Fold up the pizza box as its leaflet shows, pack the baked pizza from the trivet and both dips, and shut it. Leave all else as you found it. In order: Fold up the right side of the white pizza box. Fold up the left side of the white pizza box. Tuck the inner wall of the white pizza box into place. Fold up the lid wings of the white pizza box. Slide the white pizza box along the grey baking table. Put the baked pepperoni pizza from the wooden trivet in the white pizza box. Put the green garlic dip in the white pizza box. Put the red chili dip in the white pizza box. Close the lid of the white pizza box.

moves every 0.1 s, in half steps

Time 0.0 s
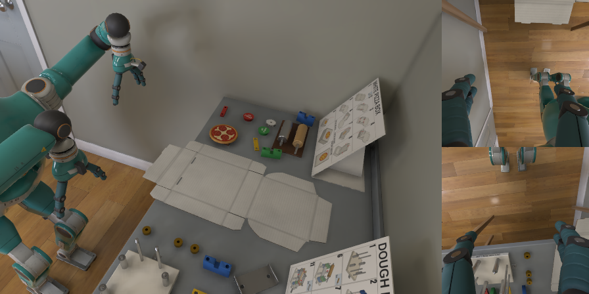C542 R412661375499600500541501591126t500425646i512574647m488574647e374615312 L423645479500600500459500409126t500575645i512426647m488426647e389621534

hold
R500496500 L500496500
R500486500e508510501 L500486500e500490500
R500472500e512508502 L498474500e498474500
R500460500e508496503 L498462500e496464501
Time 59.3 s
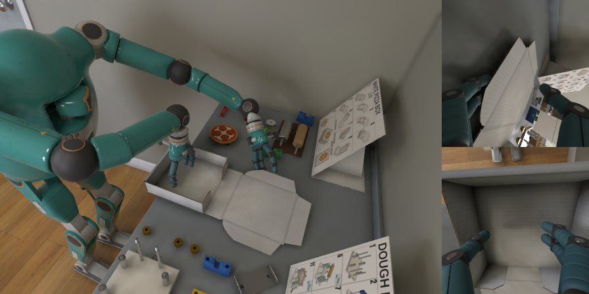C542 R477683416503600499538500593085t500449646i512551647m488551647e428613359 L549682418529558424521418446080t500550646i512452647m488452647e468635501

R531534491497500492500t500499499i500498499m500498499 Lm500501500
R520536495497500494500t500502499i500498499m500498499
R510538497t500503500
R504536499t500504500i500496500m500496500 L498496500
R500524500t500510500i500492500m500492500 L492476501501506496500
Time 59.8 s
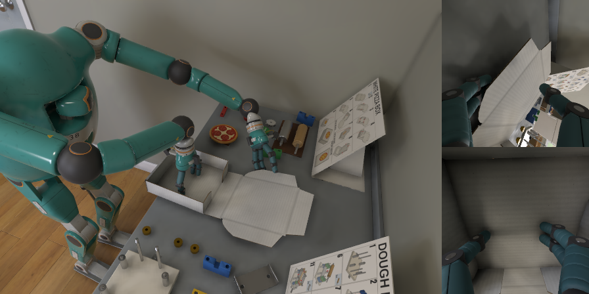C542 R483692415508600498538499593082t500449646i512548646m488548646e428618362 L549682418529558424521418446080t500550646i512452647m488452647e468635501

Rt500508500i500495501m500494500 L484452502505516489500
Rt500507500i500496501m500498500 L470440504511532480500
Rt500505500i500498501m500502500 L456436504516546471500
Rt500503500m500503500 L445440508519552467500m500503499
Ri500499501m500503500 L437446513519554467500m500504499
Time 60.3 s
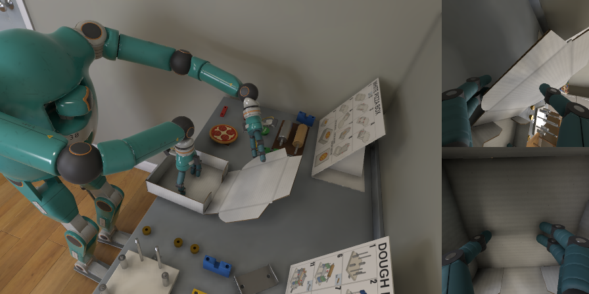C542 R483692415508600498538499593078t500451645i512547646m488544646e428618362 L539667420518561422485424437081t500550646i512452647m488450647e469629512

Rt500502500 L432456520519554467500
L430466522520552469500m500504500
Rt500501501i500500501m500502501 L427474525520552469500
L429482526518550469500
R498514498498500500500m500501500 L437490527516544473500
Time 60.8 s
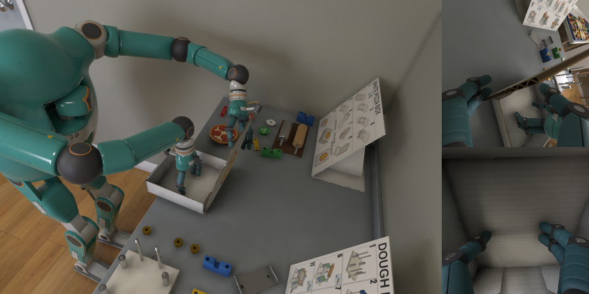C542 R483692415508600498538499593079t500451645i512547646m488547647e428618362 L519659427502570429434447446080t500550646i512452647m488452646e468622524

Rt500501500 L451496523513534480500
L471500512508520489500
Lm500502501
L500500500m500501501
hold
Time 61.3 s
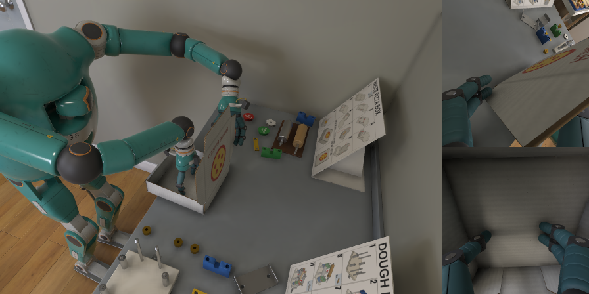C542 R483692415508600498538499593079t500451645i512547646m488547647e428618362 L512659430498575434421458455080t500550646i512452647m488453647e466621528

L504500497498498502500
L520502487495488509500m500501500
L541504476490476518500
L562508467486462528500
L576514463482452533500
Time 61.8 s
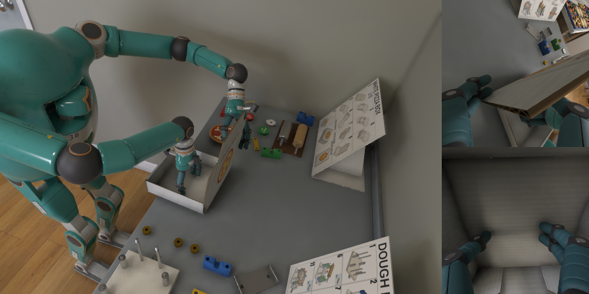C542 R483692415508600498538499593079t500451645i512547646m488547647e428618362 L520659425500570429436446446080t500550646i512452647m488453647e468623522

L580524466481446535500
L579534473479444537500m500500499
L575544489481444535500
L570546506482448531500
L555538532487464522500
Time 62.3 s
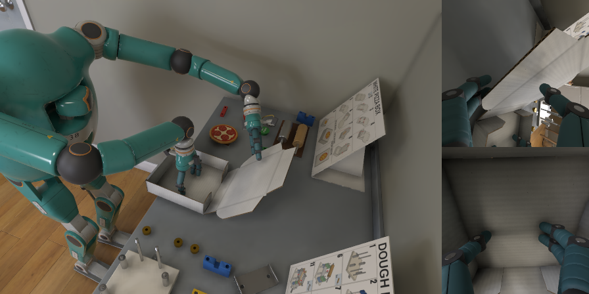C542 R483692415508600498538499593079t500451645i512547646m488547647e428618362 L540668420515560422487423438080t500550646i512452647m488453646e470629509

R498512498 L536524551494482511500
R497496494500502500500 L517506548498498500500m500499501
R495474491504504497500e497480478 L500494530501512494500m500501501
R498450486511504494500 L488484518503522492500t500496500i500503500m500504500
R503438481519500491500 L480478513503528490500m500503500
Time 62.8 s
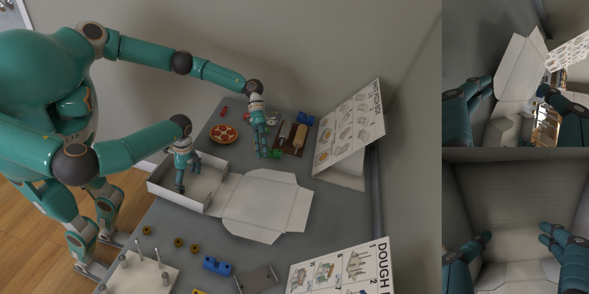C542 R482687413510599502539495592079t500452645i512548647m488547647e427615357 L544669430514559420488421440079t500549646i512453647m488453647e469630511

R508426469528496486500t500504500i500497500m500497500 L477476511502530488500t500494500i500504500m500503500
R510420456534494483500t500503500 L477478511502532488500t500488499i500509500m500508500
R510434444533494479500t500504500i500496500m500496500 L475476512502534488500t500498498i500503497m500503497
R511458434531492475500t500511500i500491500m500491500 L475478512502534488500t500498493i500504493m500504493
R512470417532490469500t500502499i500499500m500499500e418518409 L477478511503532490500t500500493m500502493
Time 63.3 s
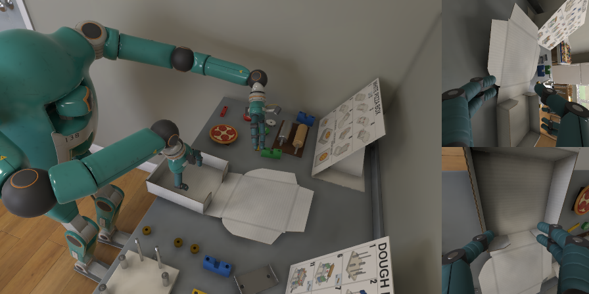C542 R485669402526592530531463588068t500458645i512543647m488542647e413613335 L537662433497560420461425446063t500541643i512461644m488461643e470626511

R514472403535490465500t500507499i500495499m500495499 L481480509501528490500t500497493i500503493m500503493
R515472395535490465500t500498496i500500495m500500495 L487488506501516494500t500495499i500502500m500502500
R516474397535490465500t500499499i500501500m500501500 Lt500490499i500507500m500507500
R512480417528492470500t500506499i500495500m500495500 Lt500500498i500500498m500500498
R509488438521494477500t500501495i500497493m500497493 Lt500500501i500502498m500502498
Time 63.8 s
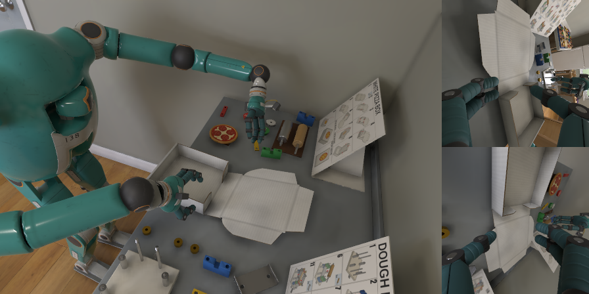C542 R489661377548566558507431572061t500461643i512540645m488540645e391622317 L535659435490560421451428451049t500533637i512466639m488466639e471624510

R506492469510496486500t500501493i500498493m500498493 Lt500507501i500497498m500497498
R503498490503498495500t500499493i500500493m500501493 Lt500501500i500499500m500499500
Ri500499495m500500495 Lt500502498i500498499m500498499
Rt500501498i500499497m500499497 L500502500500502500500
Rt500505503i500495500m500495500
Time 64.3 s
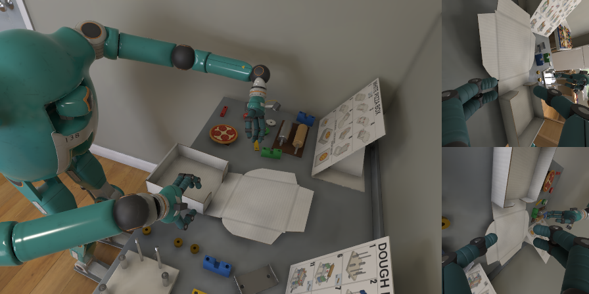C542 R490660373550560562502427569054t500464635i512535635m488535635e388625317 L535660435489560421450428452056t500537636i512464637m488464637e471624509

Rt500498502i500500499m500500499 L500500500500500500500t500500499
Rt500500499i500500499m500499500 L500500500
Rt500505498i500496498m500496498
Rt500500498i500501500m500501500
hold
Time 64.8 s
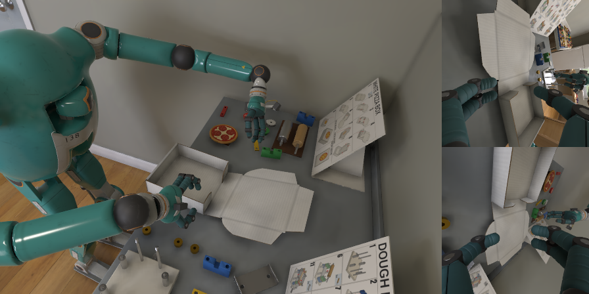C542 R490660373550560562502428569048t500467635i512532634m488532634e388625317 L535659435489560421450428452057t500537635i512464637m488464636e471624509

Rt500497499
Ri500502500
L502500500
hold
L500500500
hold
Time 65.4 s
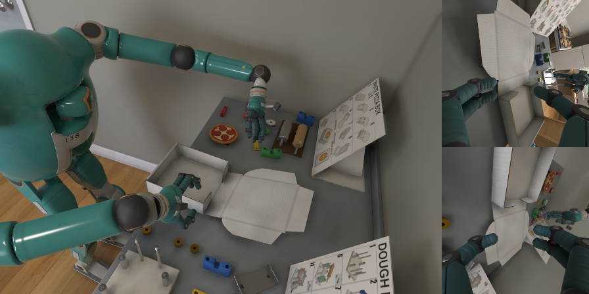C542 R490660373550560562502428569054t500464634i512535635m488535635e388625317 L535659434489560421450428452057t500537635i512464637m488464636e471624509

B503501499
B513504497
B528508494
B541512491
B551515489
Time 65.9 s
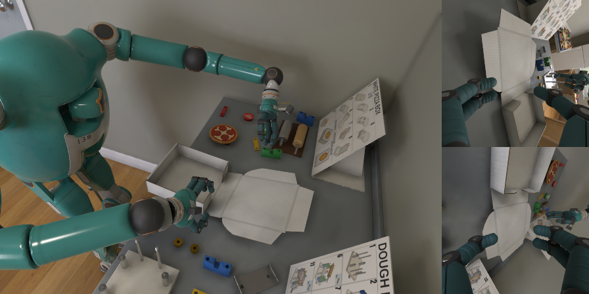C542 R502660369552560561503428569054t500464634i512535635m488535635e397625316 L548659430488561421449428452057t500537635i512464637m488464636e483624507

B556517488
B556517488
B551515489
R498500500 B543513490
B532510493
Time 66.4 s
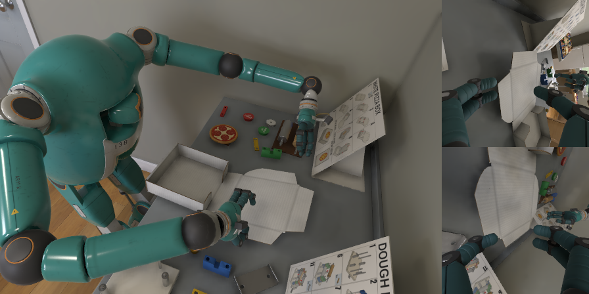C542 R526660362554560559506428569054t500464634i512535635m488535635e421625312 L574660421485560422448428454057t500537635i512464637m488464636e515624499

B518506496
hold
hold
hold
hold
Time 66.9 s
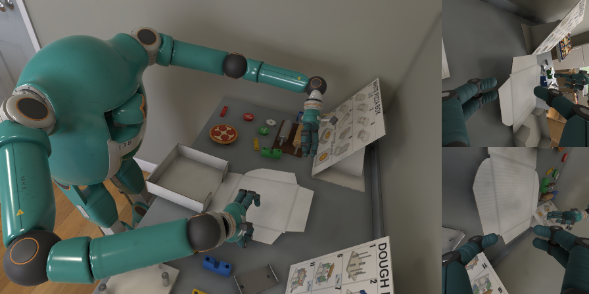C542 R529660361554560559506428569054t500464634i512535635m488535635e424625311 L578659419484560422447428455057t500537635i512464637m488464636e520624498

hold
hold
hold
R517520492496500513500 L484512498503496492500
R536542485492498527500 L465528497506490483500
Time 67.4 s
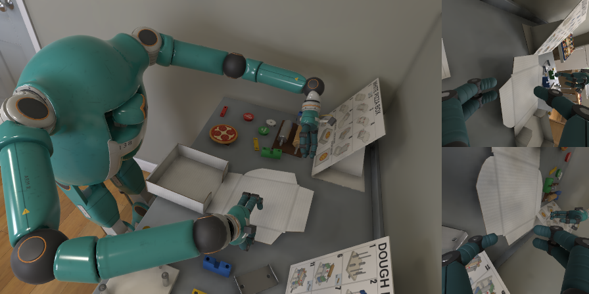C542 R532663359550565558511429570054t500464634i512535635m488535635e427625313 L576661419489562423445431453057t500537635i512464637m488464636e519625501

R542552486492498531500 L451542499505488479500
R540554486492498529500 L445542498505488477500
R535560487491498523500 L443548494505488477500t500499499i500501499m500501499
R527566492494500513500 L454552490505490481500
R521560503 L472560488504492487500
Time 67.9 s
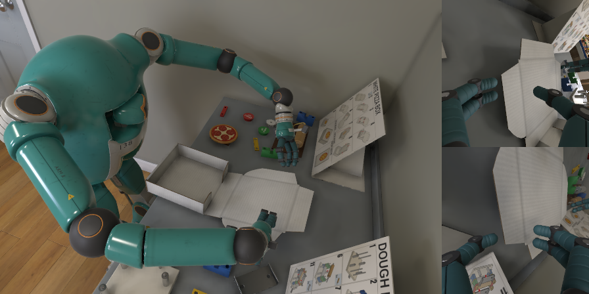C542 R541679356535576554523437574054t500464634i512535635m488535635e446627326 L563675418509566425440444443055t500536635i512465636m488465635e512631522

R519534518498502500500 L494562487503496493500i500500499
R518506530 L499552478
R517498536 L488526455502500498500
R512500531488502504500e518482514 L480506446510494497500
R507500521468504515500e529456516 L486498460527482490500
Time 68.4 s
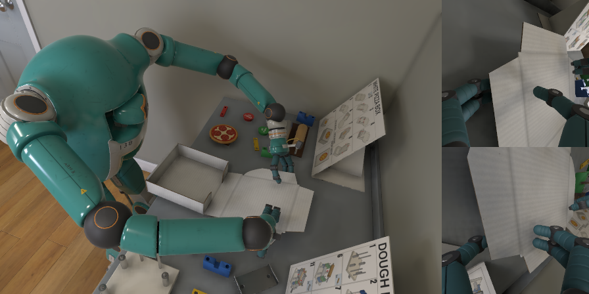C542 R545682364533581548525443578054t500464634i512535635m488535635e450628331 L560683409515570430440450437055t500536634i512465635m488465635e513635516

R504496516452508521500e540440527 L493496479542472482500
R500498514445510524500 L496494488549466479500
R502490514441510525500 L498486486549464479500
R503488522443508524500 L495486480548466479500
R506486527454506521500m500501500 L490484475540472482500
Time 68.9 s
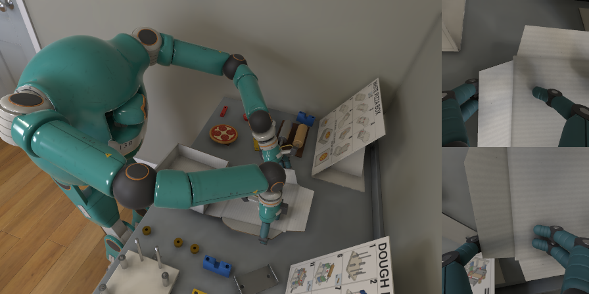C542 R545681366517598504538489592056t500462634i512535635m488533634e463613344 L560682406542585469455490411055t500535633i512461636m488464635e519625499

R507484535471504512500 L486482470525482490500i500504500
R504484526494500503500t500505499m500503501 L487486480506496497500t500503502i500505499
R493494495517496493500t500508498 L499496510487510506500i500508499
R480502458536494487500t500510498 L515504546472520514500t500501500i500509498m500505500
R470500434548492481500t500509498m500499500e422524382 L524502571460528518500i500509498
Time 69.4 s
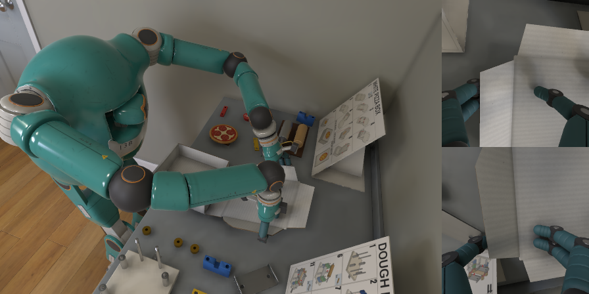C542 R544679365517598505538488592054t500464634i512535635m488536635e462613342 L560680408542585469455490411057t500538635i512464635m488464635e520624500

R468482430548492479500t500503499e416520393 L523486576460528516500m500502500
R470452460538494482500t500498500 L507452551467522513500t500499500i500500501m500499500
R478436501521496491500t500497501 L496434513477516507500i500497501m500499500
R490446544504500497500t500497501 L500440470482512503500
R497472575488502504500 L522458442480512499500
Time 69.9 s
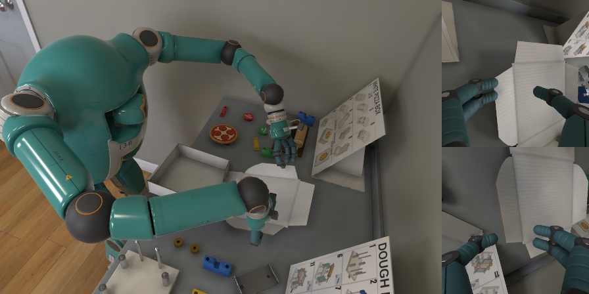C542 R538667361529591531531460586053t500464633i512535635m488535635e448612325 L561668415525576440442462428054t500536634i512466635m488465635e516621519

R491502590473504508500 L555478432473516496500
R486524597463506509500e548470554 L574500437471518496500i500499500
R482530598461508510500e556472569 L567524448477514495500
R483536591465508509500e556486579 L551546462483508496500
R486554573473506508500e547508574 L533572475
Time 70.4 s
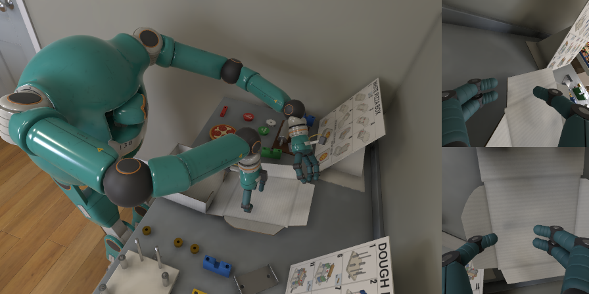C542 R534673385522598501538491592054t500464634i512535635m488535635e461606340 L576669398518560422433450445054t500536635i512465635m488465635e517631502

R491560548480504505500 L515566476
R495560521490502503500 L492540459
R499542504 L480510446
R498522500 L476500445
R500512500 L482506458
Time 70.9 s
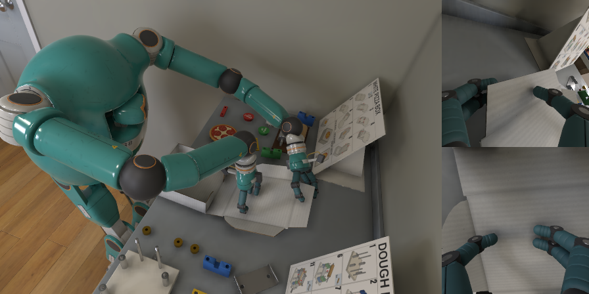C542 R533685391519598492540500592054t500464634i512535635m488535635e466612349 L574678386519560422432450446054t500536635i512465635m488465635e516636491

R500516500 L493522479504498499500
R500526500 L501536492506496497500
R500530500 L504544497508494497500
R500532500 L501542496510492497500
R500532500 L499528494513486494500
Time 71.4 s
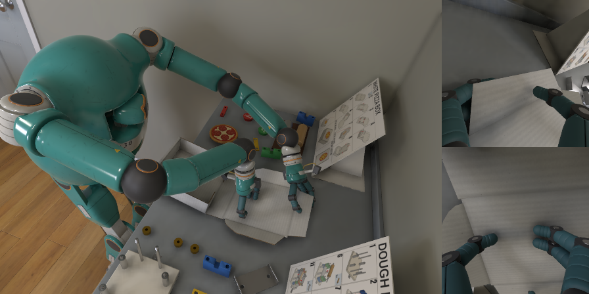C542 R533692391519598492540500592054t500464634i512535634m488535635e466615349 L574688384524564427434456439055t500536635i512464635m488465635e516638487

R500532500 L499510496515486492500
R500534498i500501501 L500500498509492495500
R498538498
R498538498t500501502i500502503m500501500 L499498496
Ri500502504 Li500503500
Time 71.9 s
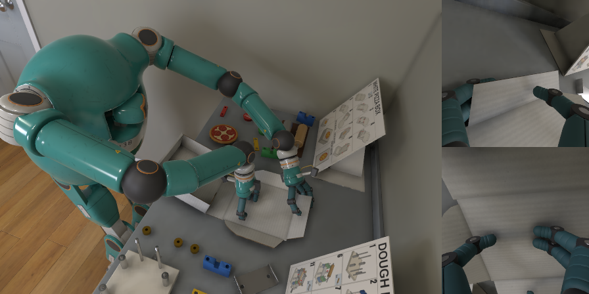C542 R533694391520598492540500592055t500462631i512534632m488534635e466618350 L574690384530567432436461434056t500536635i512463635m488463635e516636486

Rt500502503i500502505 Lm500502500
Ri500503506
Rt500503503
Rt500504503i500503506 Lm500502500
Rt500504503i500504507 Lm500503500
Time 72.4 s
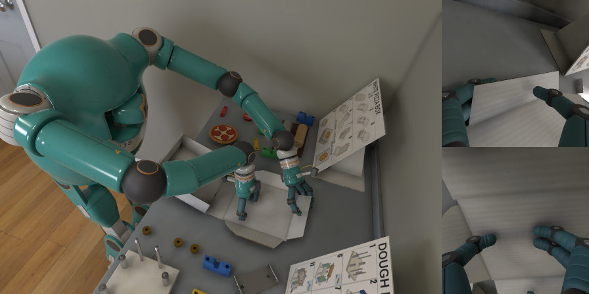C542 R533694391519598492540499592055t500463632i512534632m488535635e466618350 L574690384530567432436461434055t500536635i512465635m488463635e516636486

Rt500504503
Rt500505503i500504507
L499492496
Rt500505502i500505507 L504480501502496502500
L507468509502494500500m500504500
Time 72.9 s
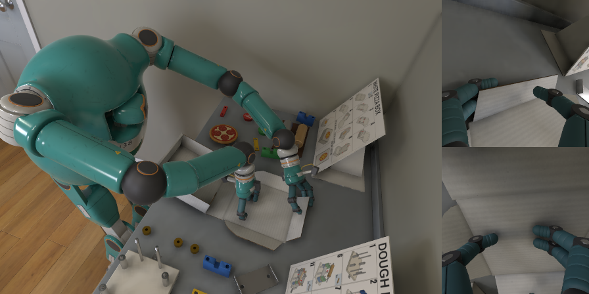C542 R533695391519598493540499592052t500465634i512533634m488535635e466618350 L575688385530567432437461433056t500536634i512466635m488461635e516636487

Ri500506506 L492460511i500499500
Rt500503500i500507506 L472466514
L460476516m500506499
Ri500508506 L456494516m500506499
Rt500501500i500509506 L460510514504496499500
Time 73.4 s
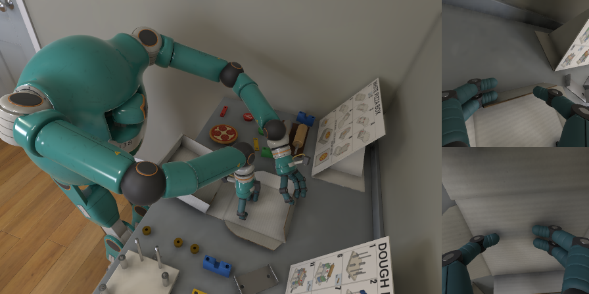C542 R533695391520598494540498592050t500467634i512533634m488535635e465618350 L566683390532567433437462432054t500536635i512465635m488465636e518632497

L467518513508492499500m500505499
Ri500510506 L489496520504496501500
Rt500500499i500511506 L511468533499502504500
Rt500499499i500511506 L523456559503498504500m500501499
Ri500512506 L522464580515492506500
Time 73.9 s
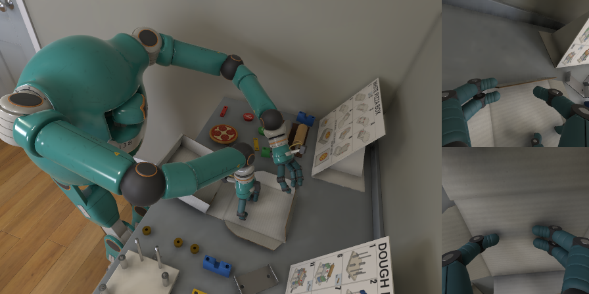C542 R533695391520598494540497592050t500467633i512533634m488535635e465618349 L566679398533569436439463430052t500536634i512465635m488469635e518629505

L514490573528490526500m500497500
Rt500498501i500514507 L508516555537490549500m500496501
L504538540538492557500
Ri500515507 L500548530534494554500
Rt500498501 L499560518521498535500m500499500
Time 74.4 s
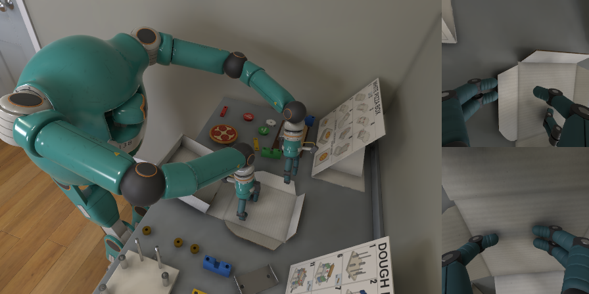C542 R533695391520598494540497592051t500466633i512533634m488535635e465618349 L567685414503593465459469414054t500536634i512465635m488465635e520622496

Rt500497502i500516507 L499564504
L493546483502500502500
Ri500517507 L487514464
Rt500496502 L482486462
Rt500496501i500518507 L479472469
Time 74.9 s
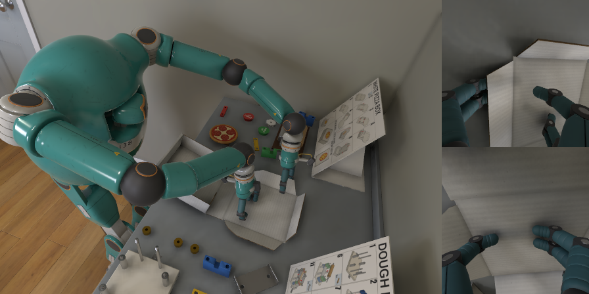C542 R533695391520598494540497592052t500465633i512533634m488535635e465618349 L563690408501594466459470414057t500536635i512461636m488463635e520625489

L483468468i500503499
Ri500519507 L484474460i500505499
L485482450i500507498m500504499
L484496448i500508498m500506499
Ri500520506 L487510449i500508498m500507499
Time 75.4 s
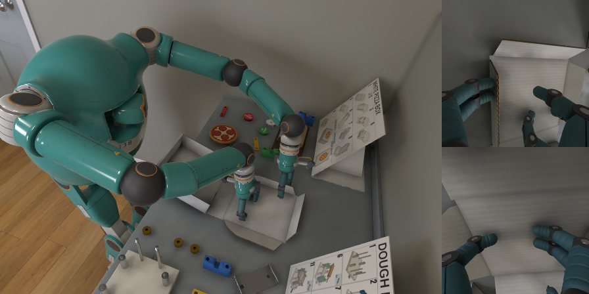C542 R533695391520598494539497592054t500464633i512533634m488535635e465618349 L559686399501594467459470414058t500536635i512462635m488460636e520623483

L489524453500498500500i500508498m500508499
Rt500498500i500520506 L492532461506498499500i500507499m500509499
Ri500520506 L494536471514498496500i500502500m500511499
Rt500499500i500520506 L497528482i500497501m500510499
Ri500520506 L501516494504500497500m500507500
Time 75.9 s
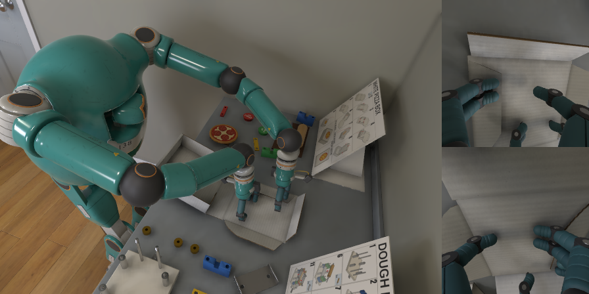C542 R533695391520598494540497592055t500463633i512535634m488535635e465618349 L557692392504596474460478411052t500536634i512467634m488468633e517624472

Li500497501m500504501
Rt500500501 Lm500502502
L502508498500498500500m500500502
L501520496512496496500m500498502
R498526502 L501534496525496490500m500497502
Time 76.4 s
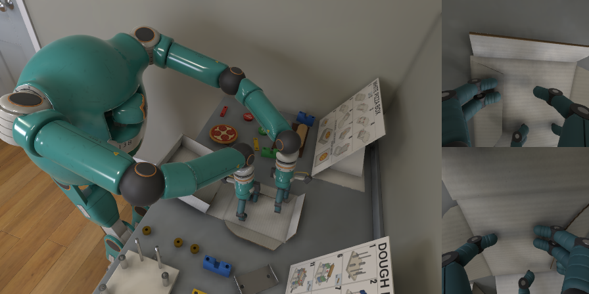C542 R533695391520598494540498592054t500464633i512535634m488535635e465618349 L558693393507598481460485409051t500536635i512465635m488470632e517624470

R501508504t500501500i500519506 L501542494533496487500m500496504
R503484506496498503500e507480509 L501546496533494489500m500494505
R504460497500496498500 L500542498521496493500m500493507
R503444475505496493500t500500501i500500499 Li500498502m500492508
R486458441517494490500i500487496 Lt500501500m500492508
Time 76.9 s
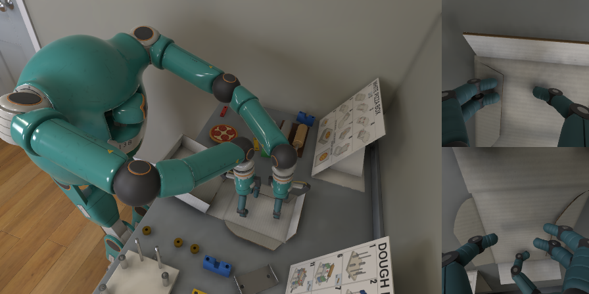C542 R532686388523597498537494593061t500464634i512549639m488535635e464613345 L558694392515599500463506407052t500535633i512465635m488469631e511622455

R469480411528492486500i500484495 Lm500491509
R466498402530492484500i500489497 Lm500490509
R471510413526492486500 Lm500488510
R484536448517494492500e447522453 Lm500488510
R497556482 Lm500487510
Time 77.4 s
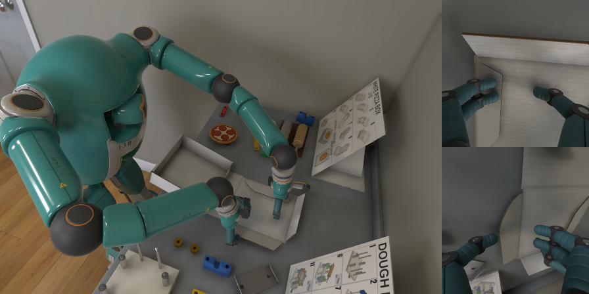C542 R525689369533592520529470591054t500464634i512536635m488535635e443616321 L558694392516599501462507408053t500536633i512464636m488468632e511622454

R510542517 Li500501500m500486510
R520512538
R522484539 Lt500501501
R519468536 Lt500500501
R520466538 Lm500486509
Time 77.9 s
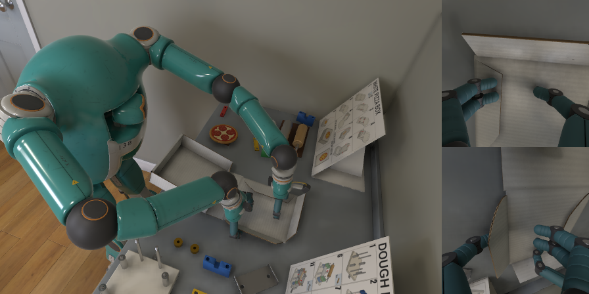C542 R528689376533592519529470591058t500460635i512536635m488535635e447618325 L558694392516599502462508408053t500536634i512464636m488467633e511622454

R523474545
R525488551t500507498 Lm500486508
R526504553t500508498
R523520547498500500500t500509498 Lt500501500m500485508
R520532540496502503500t500509498e530508538
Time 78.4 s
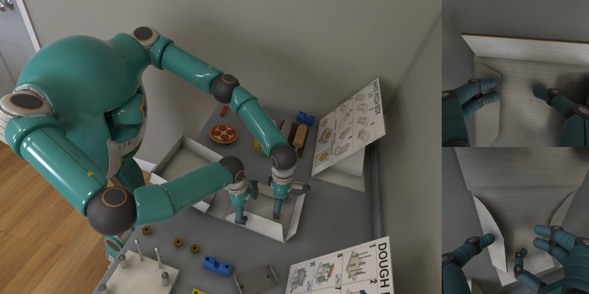C542 R532688388533593517530472591059t500460634i512536635m488535635e454618332 L558694391516599502462508408053t500536634i512464636m488466633e511622454

R519536532493502505500t500510498
R513538522487504506500t500509498 L503538510494500503500
R508528511 L506518515481502507500t500501500
R505512503496502503500t500502501 L509494523465504513500
R499494496502500500500t500499503 L516466538458504516500m500485507
